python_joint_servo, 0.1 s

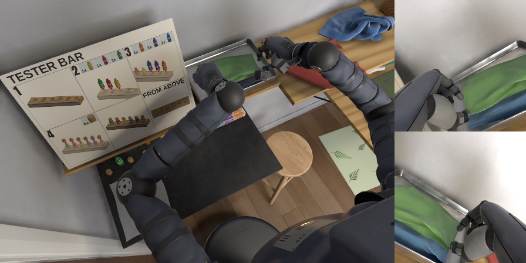R joints 54 47 -32 115 42 -86 46, 591 -234 435, 26 12 -96, 97 -3 25, 10, tips 15 29 124, 15 65 125, 6 43 74, -10 40 66, -21 39 59. L joints 78 14 -66 100 33 -90 72, 597 -47 434, 24 -16 -96, -97 3 -25, 11, tips 15 -29 124, 15 -65 125, 6 -44 75, -10 -40 66, -22 -39 60. Torso joints 819. Base. Camera 200 219 1085, 38 -20 -90, -47 -88 0
right.servo_j([0.944, 0.814, -0.567, 2.015, 0.740, -1.493, 0.795])
right.gripper.move(0.010)
right.move_thumb(0.015, 0.029, 0.124)
right.move_index(0.015, 0.065, 0.125)
right.move_middle(0.006, 0.043, 0.074)
right.move_ring(-0.010, 0.040, 0.066)
right.move_little(-0.021, 0.039, 0.059)
left.servo_j([1.359, 0.238, -1.158, 1.741, 0.573, -1.565, 1.261])
left.gripper.move(0.011)
left.move_thumb(0.015, -0.029, 0.124)
left.move_index(0.015, -0.065, 0.125)
left.move_middle(0.006, -0.044, 0.075)
left.move_ring(-0.010, -0.040, 0.066)
left.move_little(-0.022, -0.039, 0.060)
torso.move(0.819)
base.move(0.000, 0.000, 0.000)

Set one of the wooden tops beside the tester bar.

right.servo_j([0.947, 0.829, -0.551, 2.058, 0.732, -1.499, 0.809])
right.gripper.move(0.011)
right.move_thumb(0.015, 0.028, 0.125)
right.move_index(0.015, 0.065, 0.126)
left.servo_j([1.377, 0.248, -1.160, 1.785, 0.558, -1.584, 1.281])
